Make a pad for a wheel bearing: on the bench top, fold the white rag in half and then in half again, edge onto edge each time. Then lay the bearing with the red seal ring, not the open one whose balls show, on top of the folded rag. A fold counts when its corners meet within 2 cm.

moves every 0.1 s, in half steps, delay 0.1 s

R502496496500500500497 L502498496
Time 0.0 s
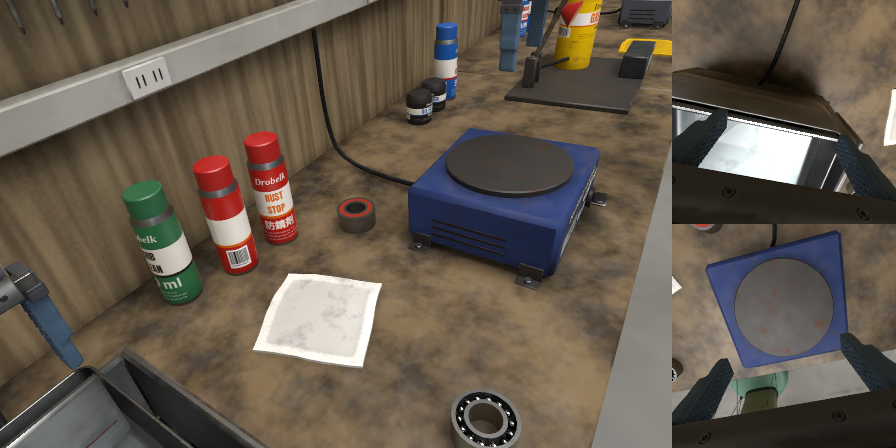C536 R563553417500600500558500582110e688518423 L432569295500600500558500582110e468531174

R485504489500490500500
R458518479500474500493
R431532467500458498500 L500498498
R415540460498450498495
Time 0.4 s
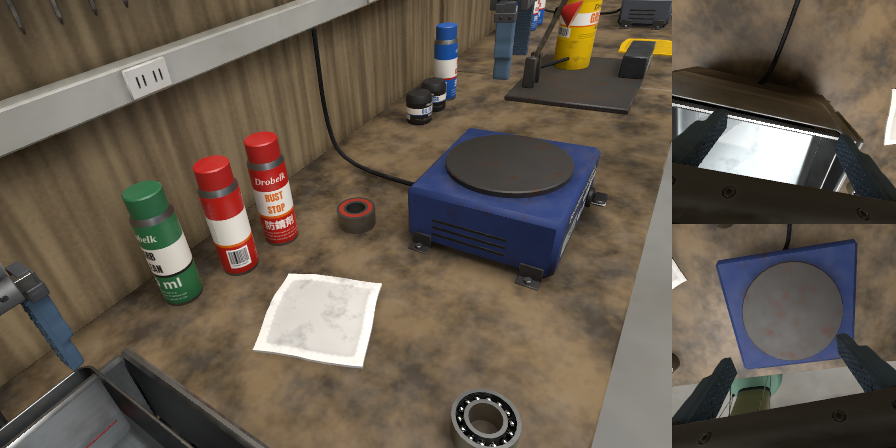C536 R555557413501600500542500591103e680518424 L432569295500600500558500582110e468531174

R408544457498446500500e394502502
R408544455498442500496e392504498
R410540455498444500500e389508494
R410542455498444500496
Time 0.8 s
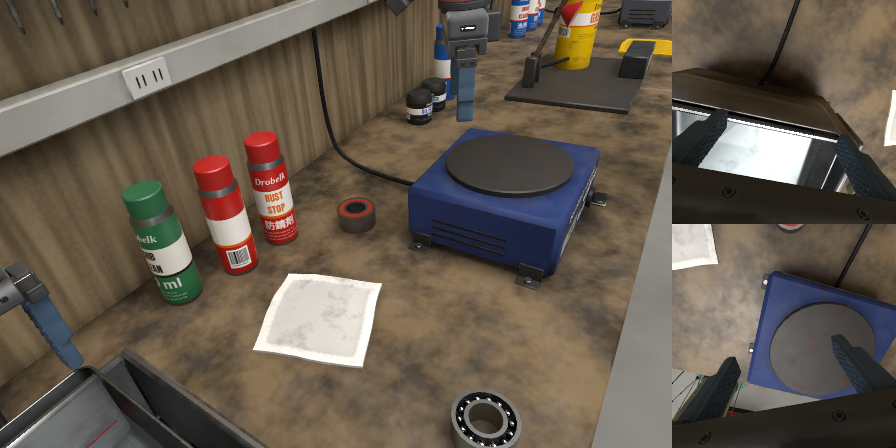C536 R535567404502600498502502600094e659518424 L432569295500600500558500582110e468531174

R410544457498444500500 L502496498
R409544459498444500495
R409544459498444500500e388522479
R408546457498444500496e386522473
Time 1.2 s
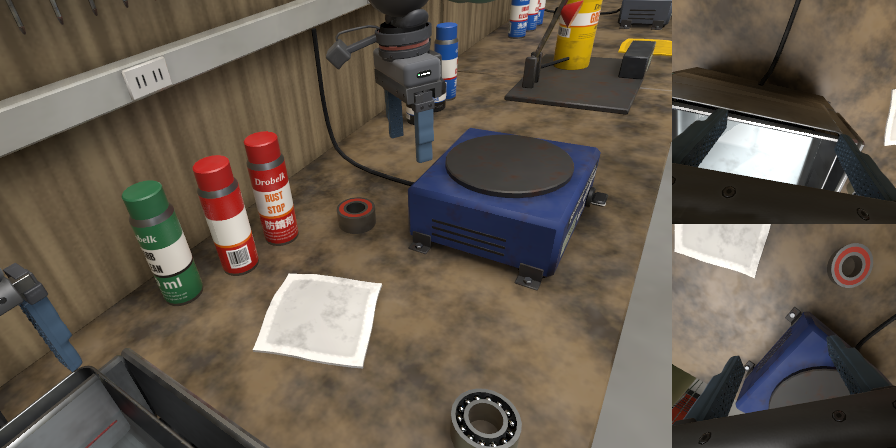C536 R515578395504600497461504592085e638522420 L432569295500600500558500582110e469531174

R408544457498444500500e387528469
R413542459498444500495e389534464
R413542459498444502500e391534460
R413544461498444502496e394536456
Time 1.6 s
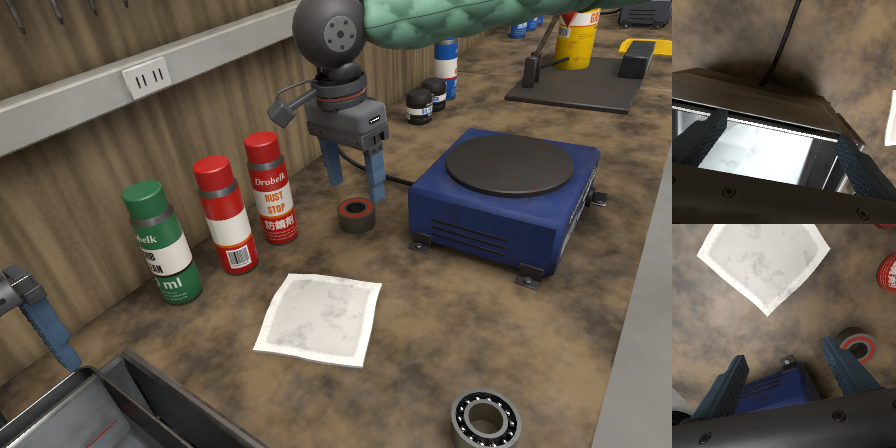C536 R495588386506600497427506568076e617527414 L432569295500600500558500582110e469531174

R411544461498444500500e392536448
R411544461498444500500e391538442
R423536466498452500500
R444528472500464500500
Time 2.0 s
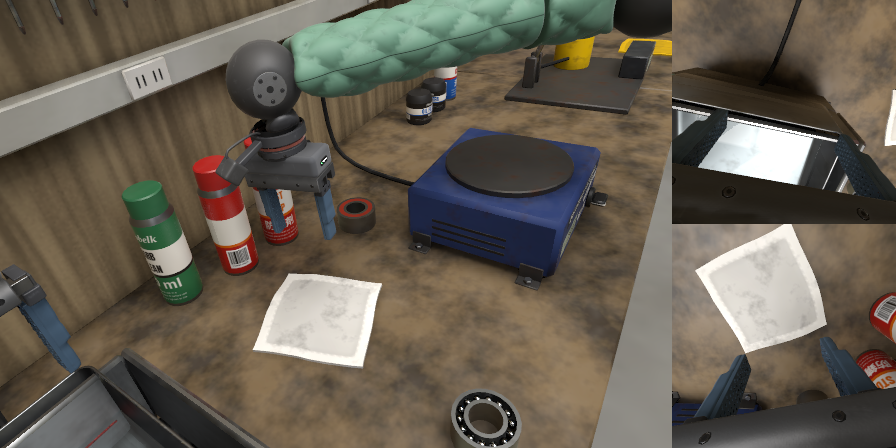C536 R476598378507600498406508534072e597533403 L431570295500600500558500582110e469531174

R469514484500478502500
R490504495500490502497
R502498502500498502497 L506494502
R504496502
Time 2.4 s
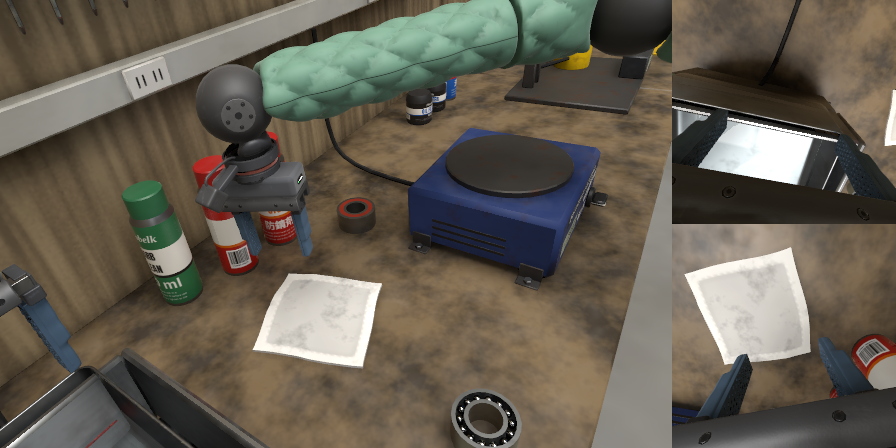C536 R471600376507600498403507524069e593534401 L432569295500600500558500582110e469531174

hold
hold
L502498500
hold
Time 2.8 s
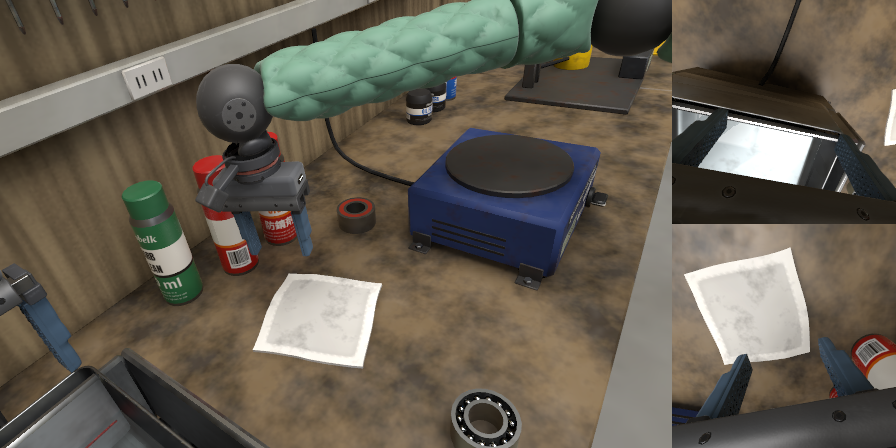C536 R471600376507600499403507524069e593534401 L432569295500600500558500582110e469531174

R504496500
hold
hold
hold
R506494502
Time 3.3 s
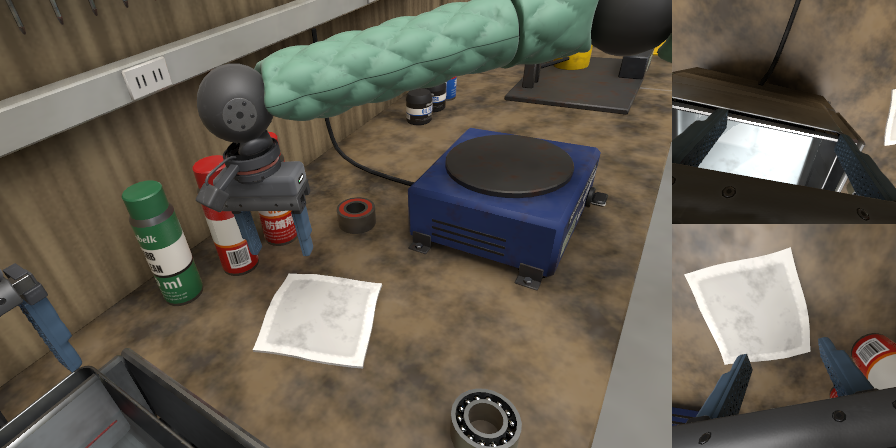C536 R471600376507600499403507524069e593534401 L432569295500600500558500582110e469531174

hold
hold
hold
R492524495500500500487
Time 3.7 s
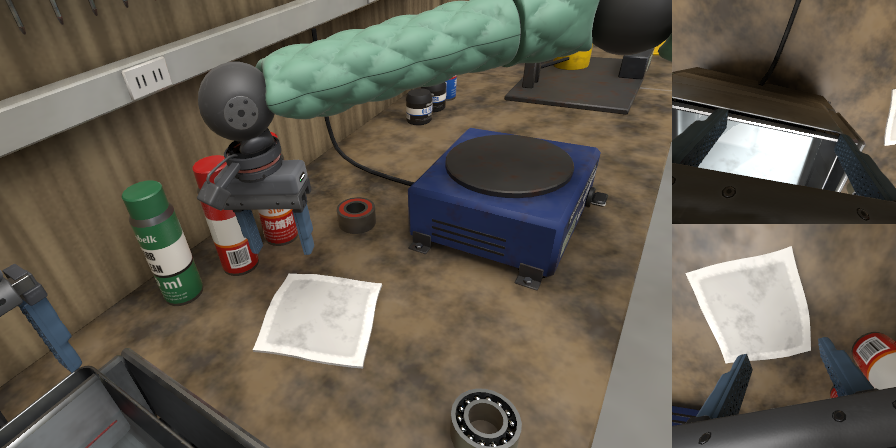C536 R472599376507600499403507524069e593534401 L432569295500600500558500582110e469531174

R481552487500500500468
R473576482e447548464
R469578484500500500473e451550462
R477564488e457546465
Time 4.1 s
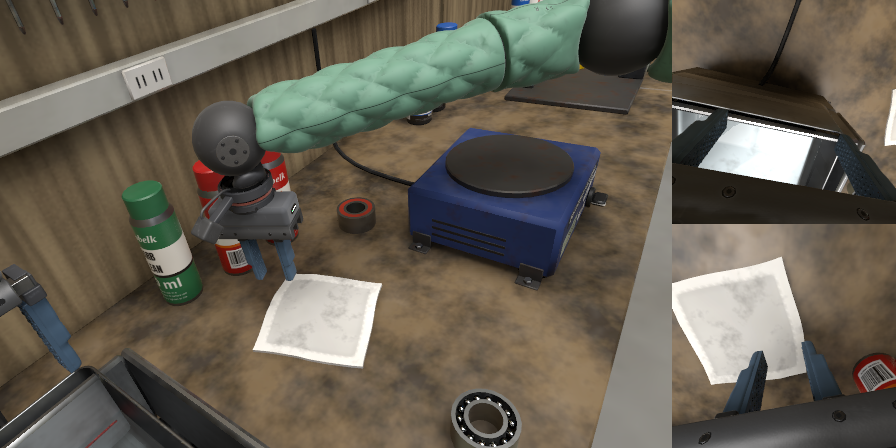C536 R466614373507600498403507524030e587541396 L432569295500600500558500582110e468531174

R487548491
R498528496
R502524498
R502522500
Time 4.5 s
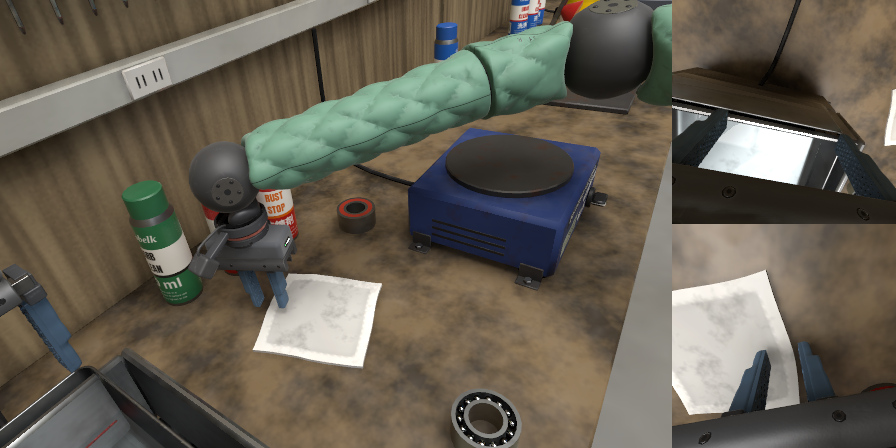C536 R464622372507600498403507524030e584546395 L432569295500600500558500582110e469531174

R502522500
R502512500
hold
hold
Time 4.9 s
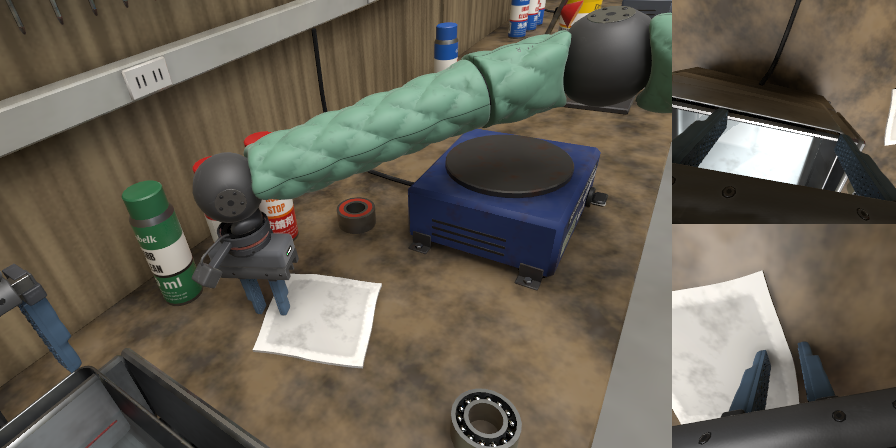C536 R464625372507600498403507524030e584548394 L432569295500600500558500582110e469531174

R504502500500500500491
R504500500500500500483
R506500500
R510502499500500502495
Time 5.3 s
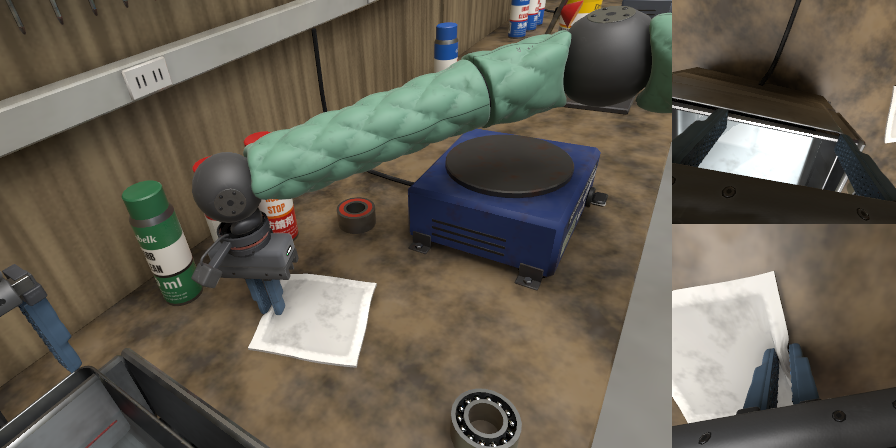C536 R464625371507600498403508524013e584548394 L432569295500600500558500582110e469531174

R512502497
R514502497500500500495
R514502497
R514502499 L502496500
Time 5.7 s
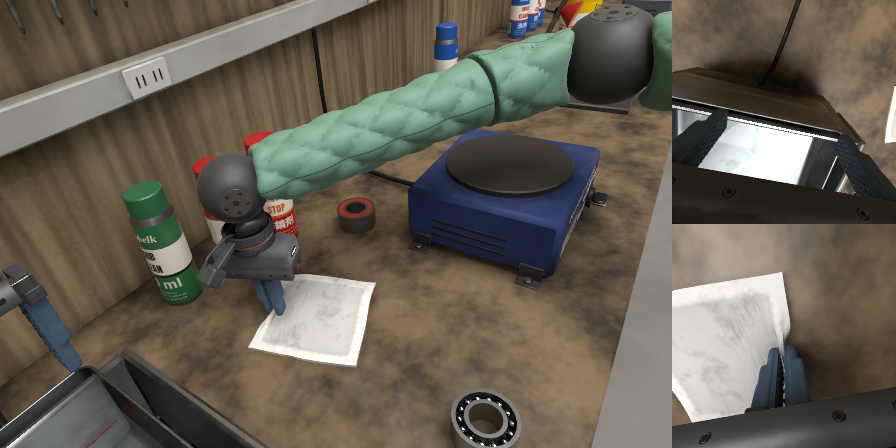C536 R466625371507600498403507524004e586548396 L432569295500600500558500582110e468531174

hold
R508498499
R510478499500500502500e492496495
R514454499e498480502
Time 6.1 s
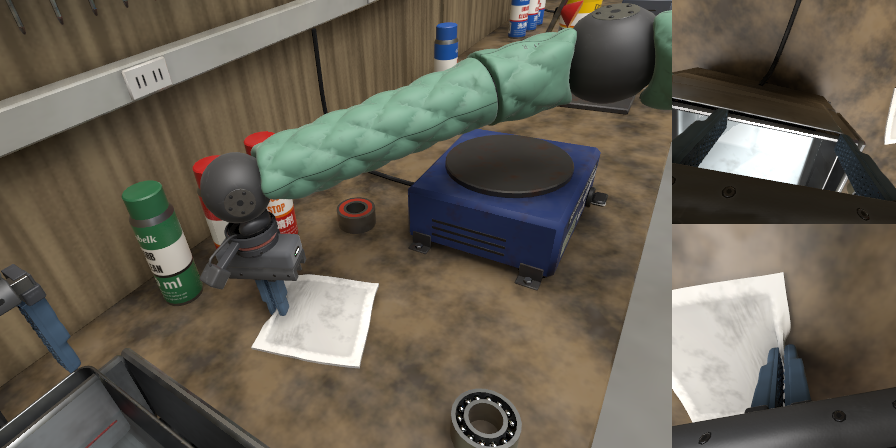C536 R467624370507600498403507524004e587547397 L432569295500600500558500582110e469531174

R524438496500500504500
R535440491503500508500
R550456492503500510500 L506498500
R557466490503500512500 L504496502
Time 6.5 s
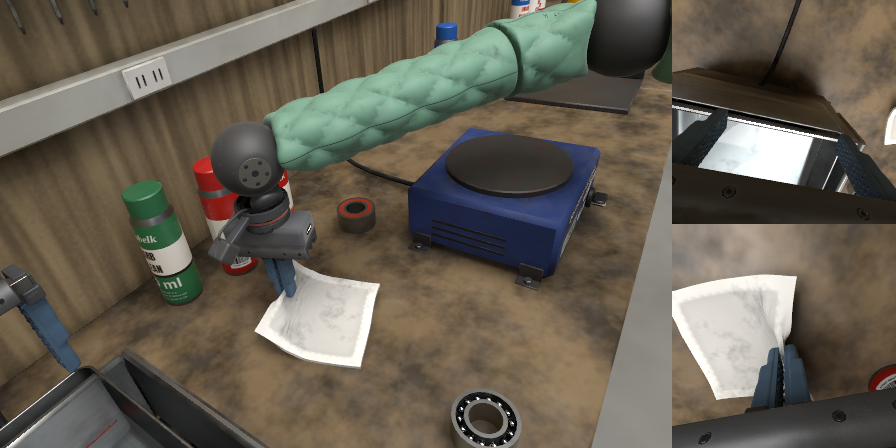C536 R474612369502600500403502524004e595540403 L432569295500600500558500582110e469531174

R561482487501500512500e551498532
R563496487503500514500e550498530
R561510487503500514500
R561522487503500512500
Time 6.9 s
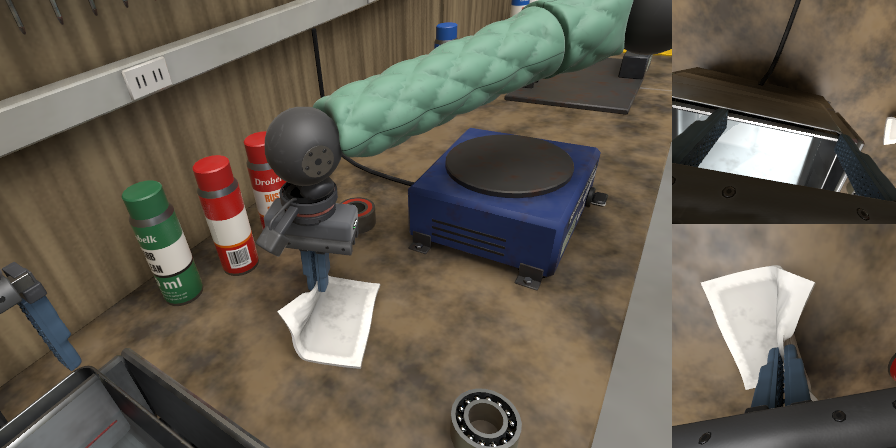C536 R486612367492600503403491524004e608538411 L432569295500600500558500582110e469531174

R551524490501500510500
R536524493501500508500
R520514496
R508502499 L502498500
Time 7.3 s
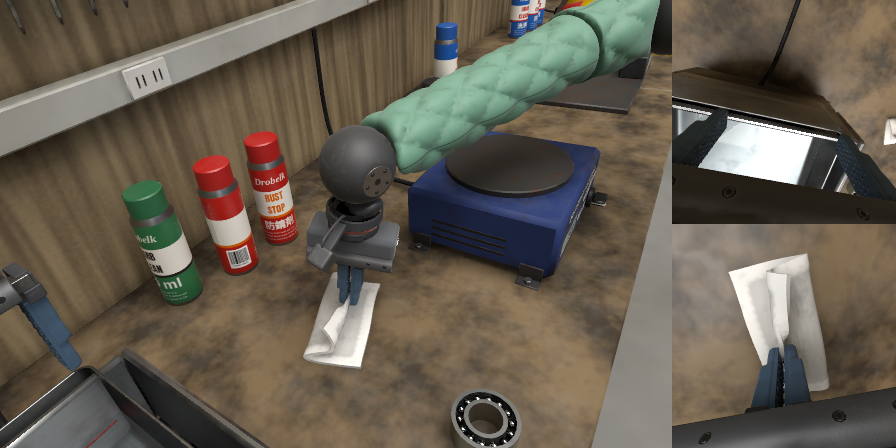C536 R494617365487599503404486524004e616541415 L432569295500600500558500582110e469531174

R502496498
hold
hold
hold
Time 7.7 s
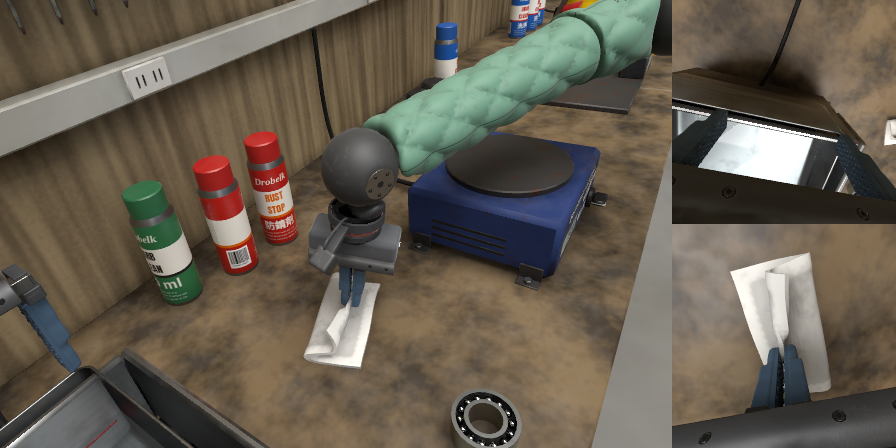C536 R494617365487599503404486524004e616541415 L432569295500600500558500582110e469531174

R506498500
R514500497 L504496500
R524502494
R528502494
R526502496500500500522
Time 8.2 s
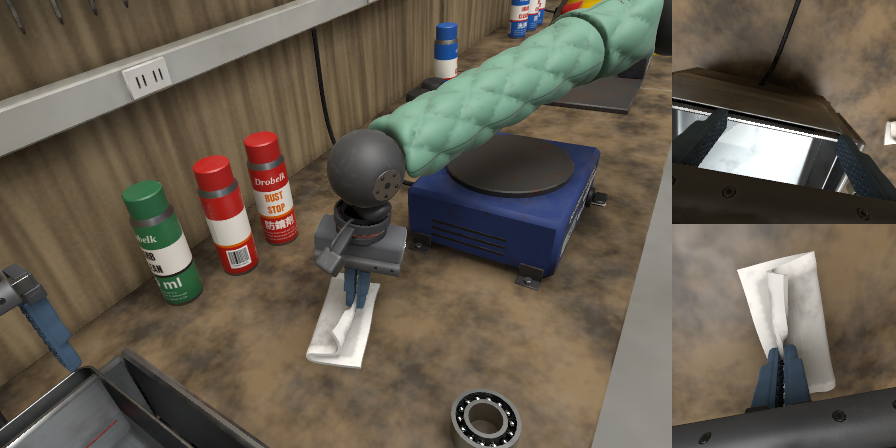C536 R497617364487599503404486524004e619541416 L432569295500600500558500582110e469531174

R516502499
R506500500
hold
hold
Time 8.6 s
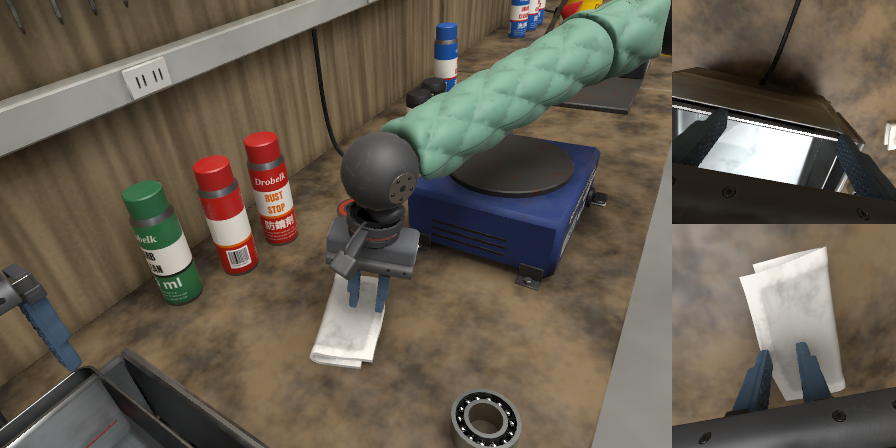C536 R499618364487599503404486524026e620542416 L432569295500600500558500582110e469531174

hold
hold
R512468495500500500518e496490498
R515442491500504500523e498476498
R509446487500526502500e490478495
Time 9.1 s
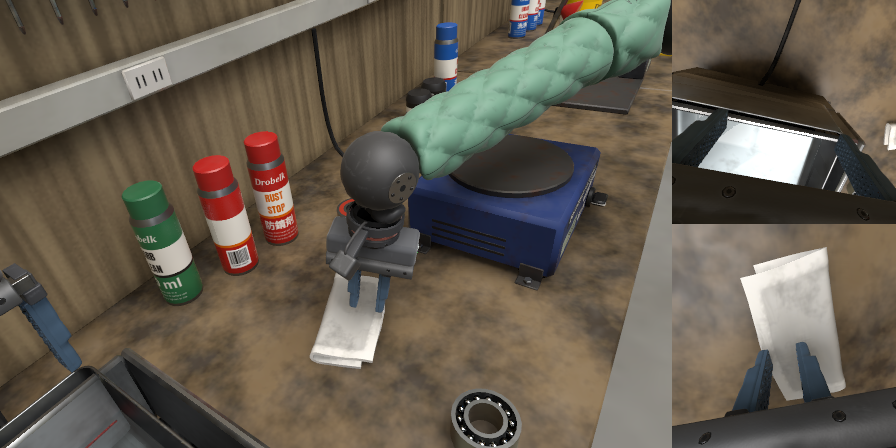C536 R500614363487599503404486524036e621538417 L432569295500600500558500582110e468531174

R501474486500550502506e473494488
R489486487502560500500e461494483
R487492483502564500504
R487494483500564500500
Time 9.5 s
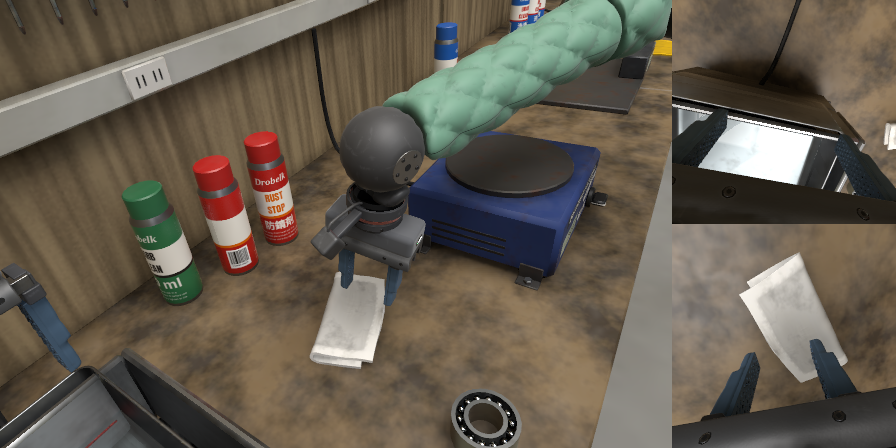C536 R499609360489599509419486556057e616535414 L432569295500600500558500582110e469531174

R487494481500566502504
R489494483502566502500e454502477
R487492481502566502504e450498474
R487492481500566500500e454502475
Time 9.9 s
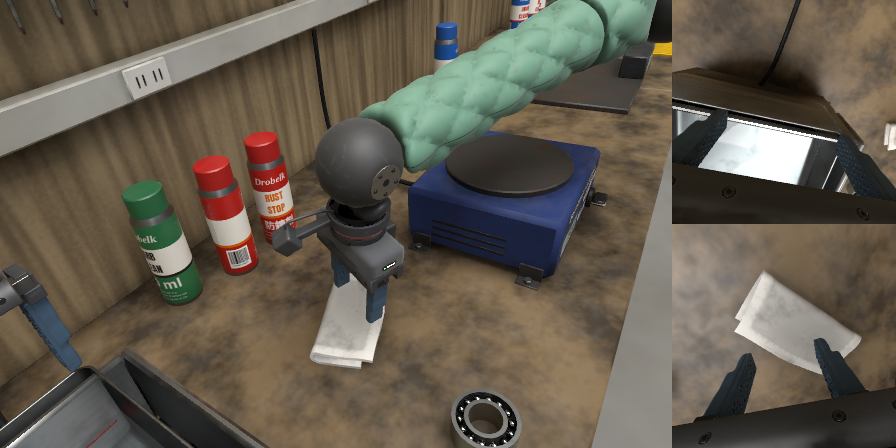C536 R496608356494599515461484591064e608534410 L432569295500600500558500582110e468531174

R487494481500566500504e452508474
R487494481500564502500e456512475
R488494481502562502500e458510475
R491494485502552500500e462508477
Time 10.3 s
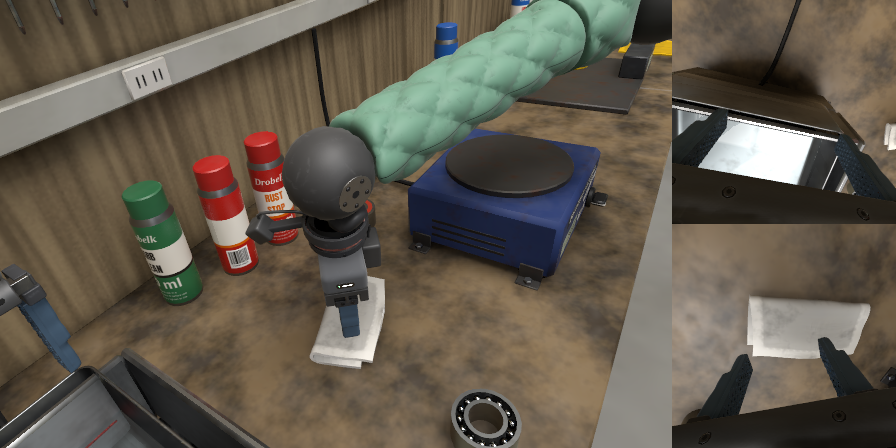C536 R493607352500599516501484599068e600534406 L432569295500600500558500582110e468531174

R493494488500538500500
R500496494500518502500
R502498498500506502500
hold
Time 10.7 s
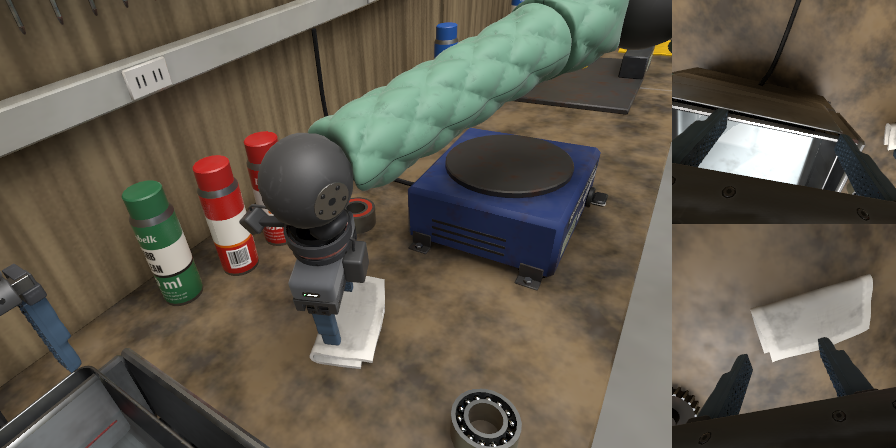C536 R491607350504599516524483596068e598534404 L432569295500600500558500582110e468531174

hold
R500522494500498500482
R499548488500498500468
R499558488500498500500
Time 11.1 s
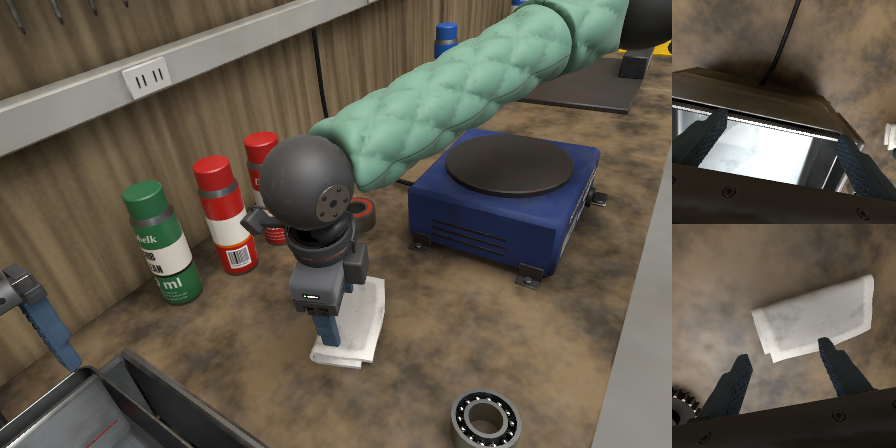C536 R491610349504599516523483596067e596537403 L432569295500600500558500582110e468531174

R497550490500498500500e477532486
R500538494
R502528496
R504522500
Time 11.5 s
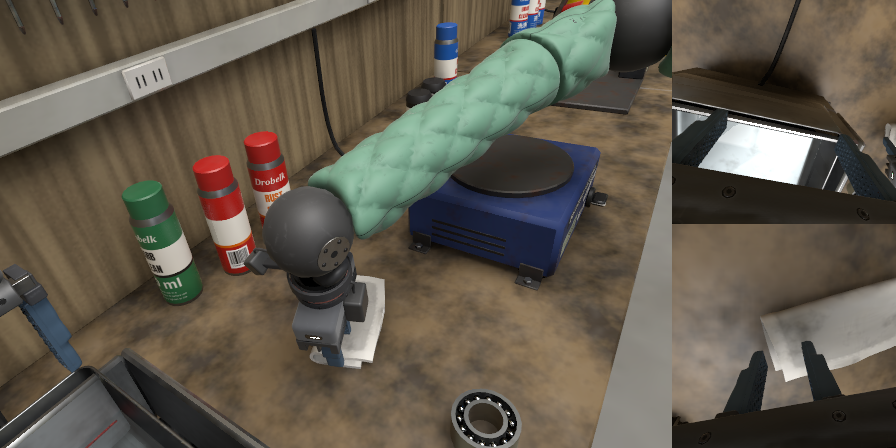C536 R490621347504599516522483596036e595542402 L432569295500600500558500582110e468531175

R504522500
R504514500
hold
hold
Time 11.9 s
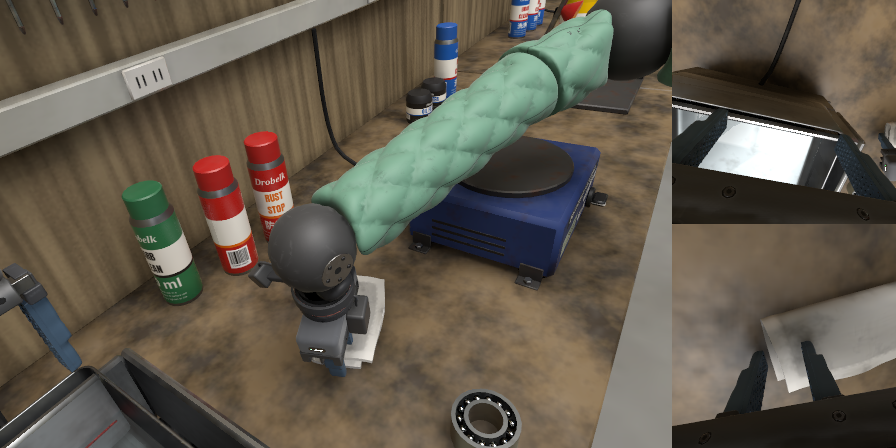C536 R490624347504599516522483596036e595543402 L432569295500600500558500582110e468531174

R502502500500500500489
R502500502500500500479
R504500506
R505498508500500500492
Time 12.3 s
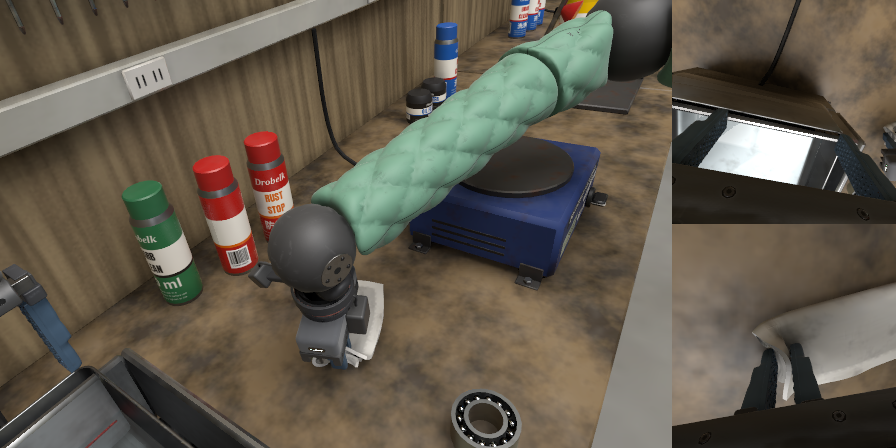C536 R490624347504599516522483596015e595543402 L432569295500600500558500582110e468531175

R505498510
R507500512
R507502513
R507500513
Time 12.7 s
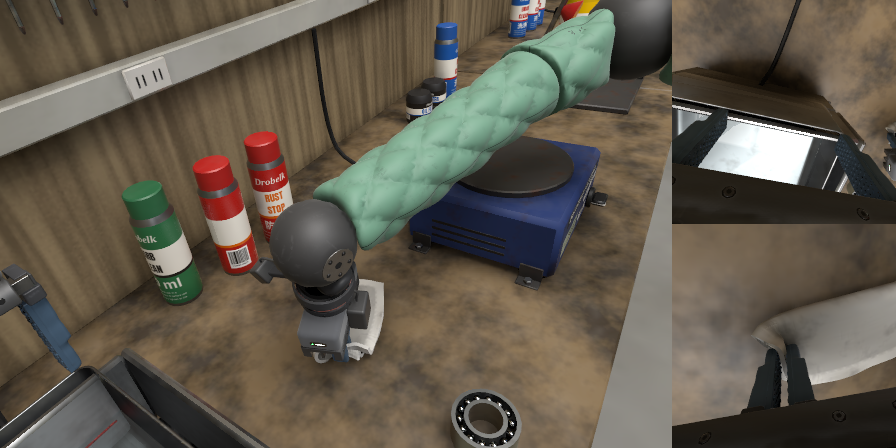C536 R490624349504599516522483596008e596543403 L432569295500600500558500582110e468531175

R505500510
R504496506
R504474506e498492498
R507448513496500502500e508482505
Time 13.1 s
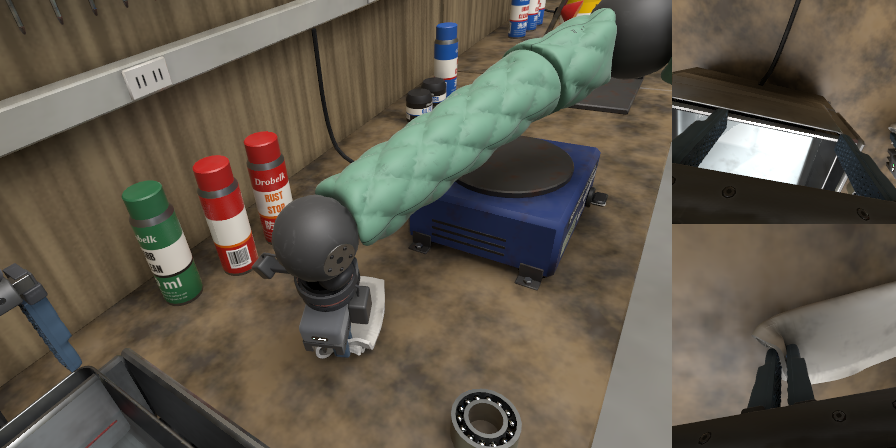C536 R491622351504599516522483596007e597542404 L432569295500600500558500582110e468531175

R510436527490500503500e523486514
R515442543484500503500e538498523
R516460557480500506500e548512528
R517474565478500506500e550522528
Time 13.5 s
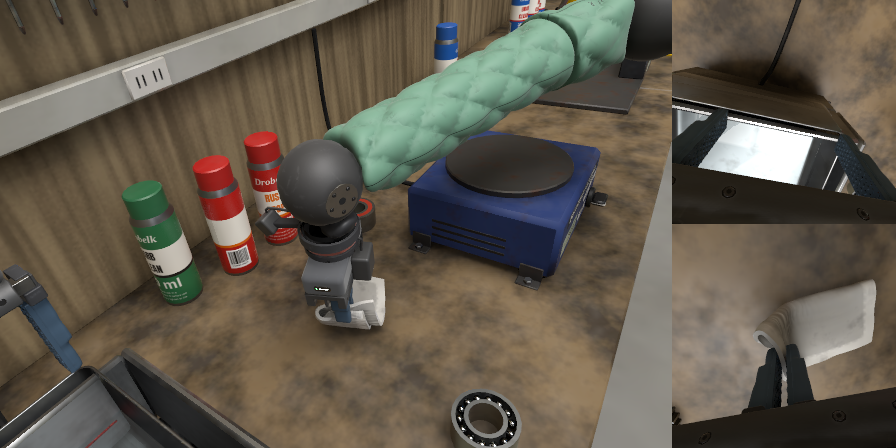C536 R493611359501600506523494597007e607539410 L432569295500600500558500582110e468530174

R519498565476500506500e546536525
R519514563478500506500e542540521
R516524557480500506500e533540515
R513524541486500503500
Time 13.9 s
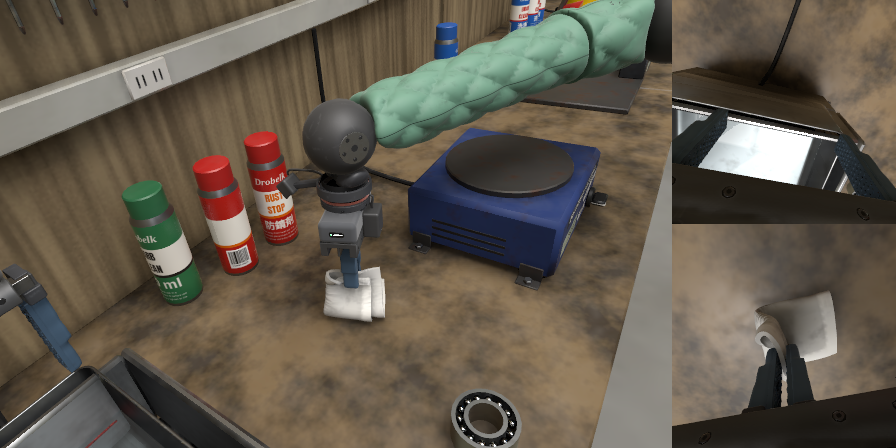C536 R496613372498599490522510597007e618545416 L432569295500600500558500582110e469531174

R508514521492500503500
hold
L502496498
hold
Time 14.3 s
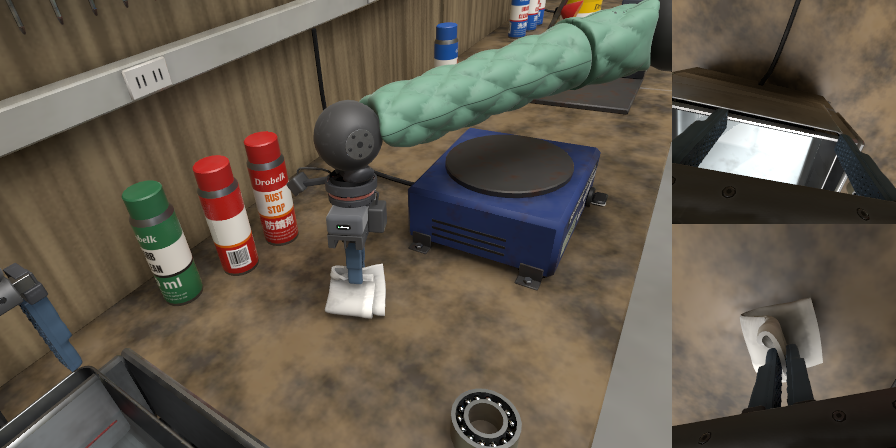C536 R497616375497599487522514597007e621547417 L432569295500600500558500582110e468531174

hold
R502498500 L504496502
hold
R502498500
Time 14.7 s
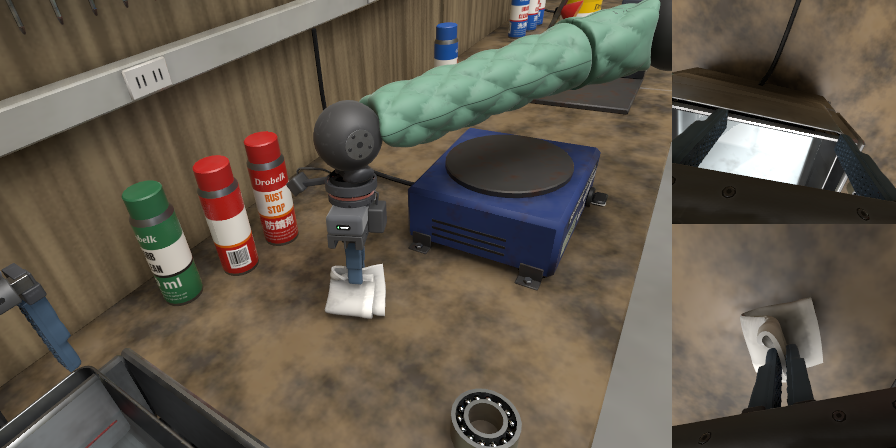C536 R497616375497599487522514597007e621547417 L432569295500600500558500582110e468531174

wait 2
R507502508
R511508513
R509514511
R504516506500500500513
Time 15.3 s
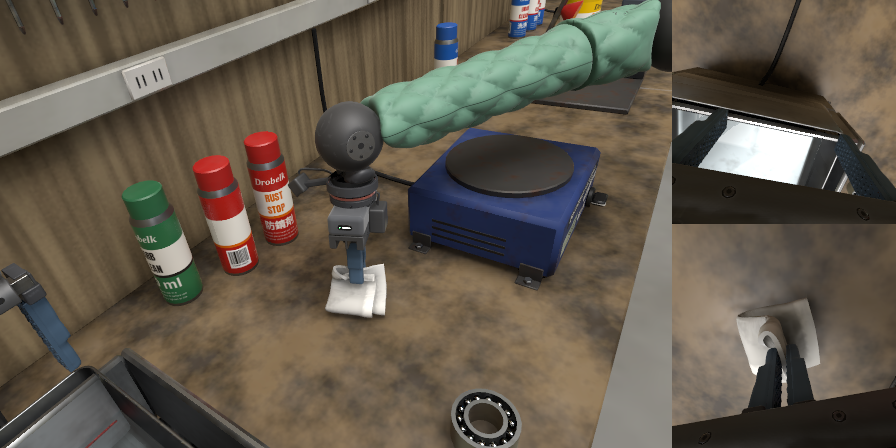C536 R498617377497599487522514597007e622548417 L432569295500600500558500582110e469531174

R504510504
R504502504500500500529
R505494508
R505492514500500500506
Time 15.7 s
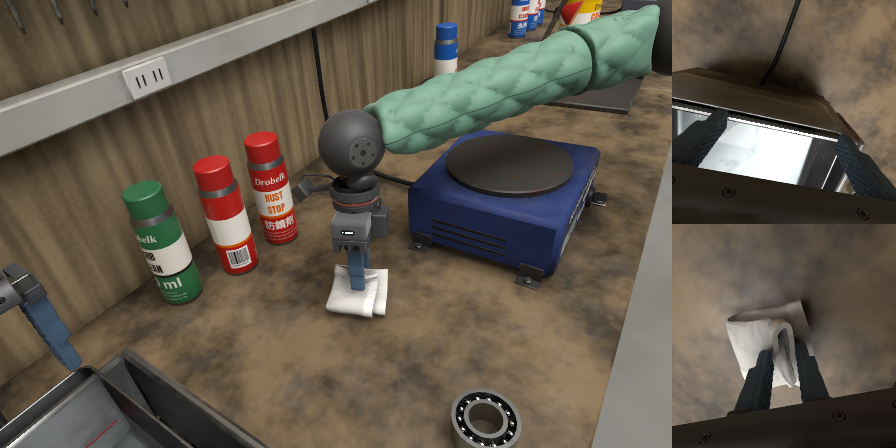C536 R498619378497599487522514597036e622549417 L432569295500600500558500582110e468531174

R505490516
R507490513
R505492508
hold
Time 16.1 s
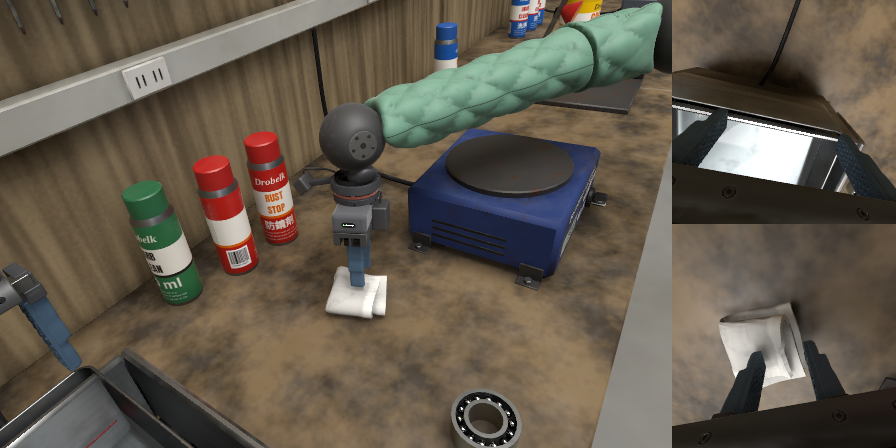C536 R499618381497599487522514597040e623549418 L432569295500600500558500582110e468531174

R502496500
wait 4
R504498500
hold
hold
hold
R504472506500500500504
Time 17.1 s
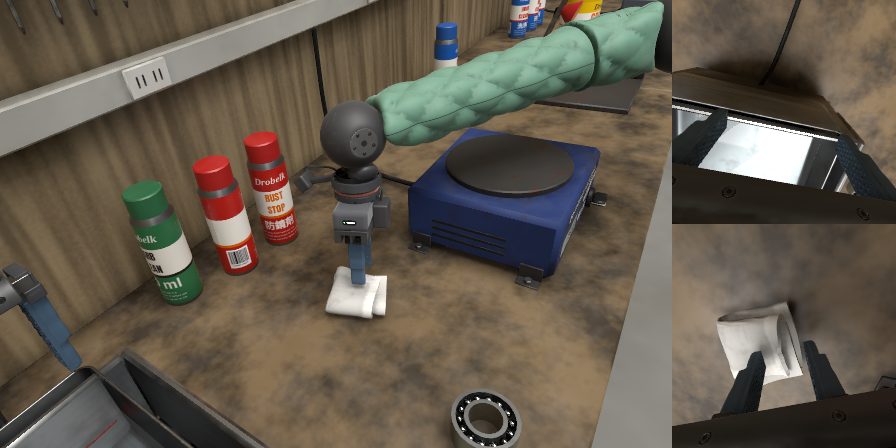C536 R499618381497599487522514597040e623549418 L432569295500600500558500582110e469531174

R505450516500504500519e494482498 Le497506518
R503450544502518500500e496476500
R502468572506534498534
R501482590508542495500
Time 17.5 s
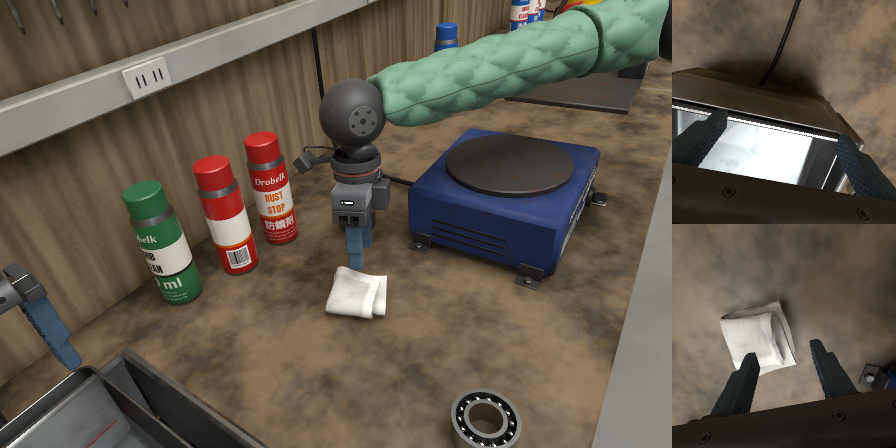C536 R499610387496599488531512594070e626544419 L432569295500600500558500582110e469531174

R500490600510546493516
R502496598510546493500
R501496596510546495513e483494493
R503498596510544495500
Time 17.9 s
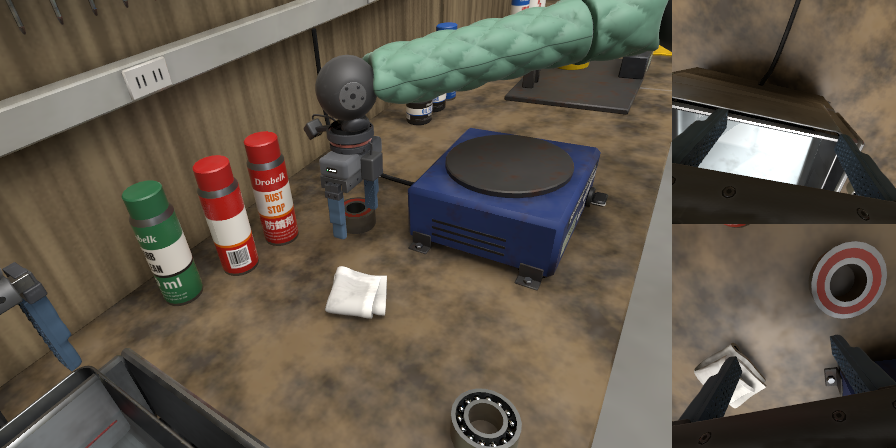C536 R498609408498600495561505579101e626541419 L432569295500600500558500582110e469531174

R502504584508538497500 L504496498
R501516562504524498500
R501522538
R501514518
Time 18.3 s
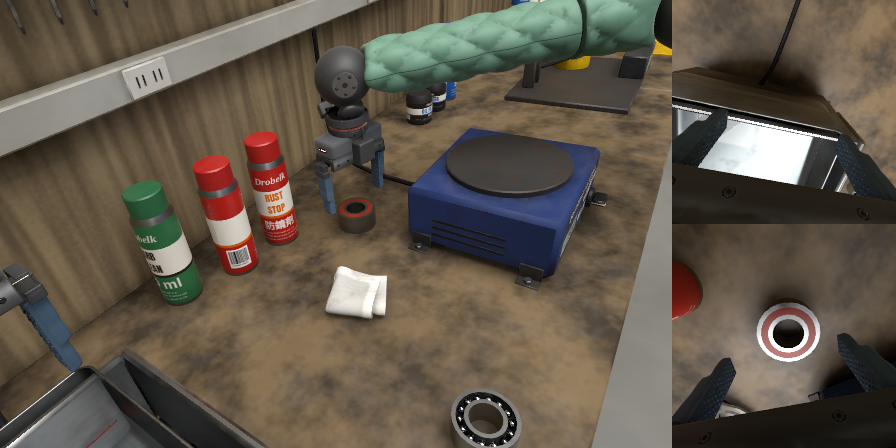C536 R498611424500600499577500563105e625543418 L432569295500600500558500582110e469531174

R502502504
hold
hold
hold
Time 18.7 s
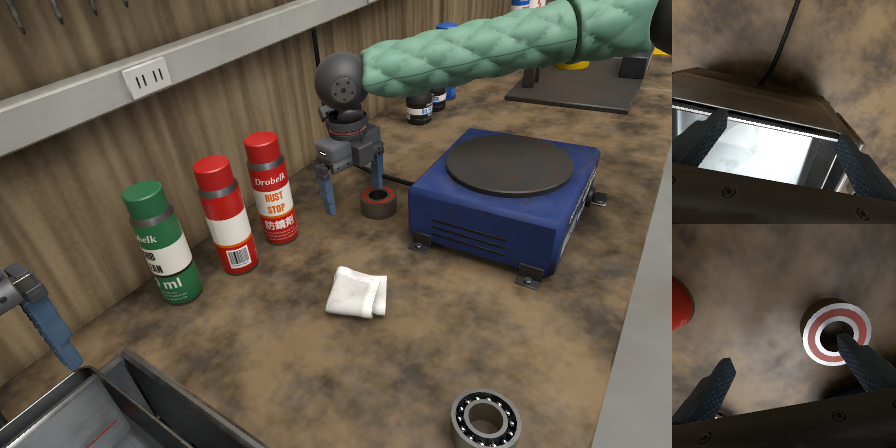C536 R498613426500600500577500564105e625543418 L432569295500600500558500582110e469531174

R502498500
R506498504500502500500
R521496514500510500500
R540494529500520502500
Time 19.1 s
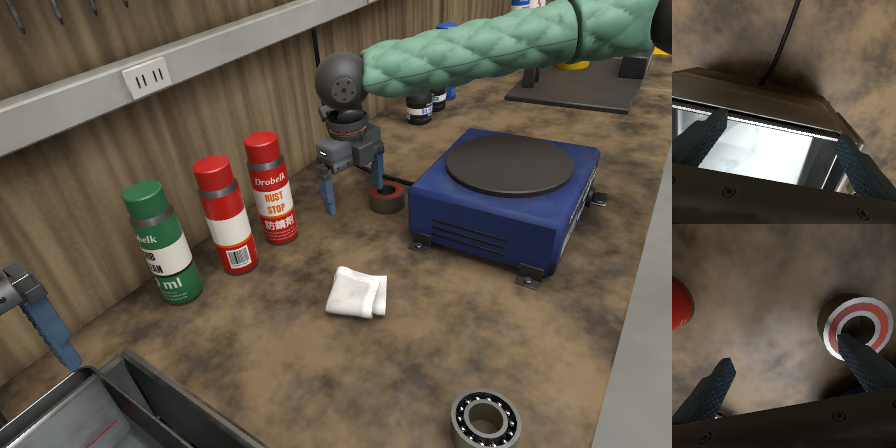C536 R499613427500600500579500561105e626543419 L432569295500600500558500582110e469531174

R558492544500530502500e533502512 Le497508518
R560498546500532500494e533504510
R545514535500524500500e515516507
R527536518500514500487e498524500
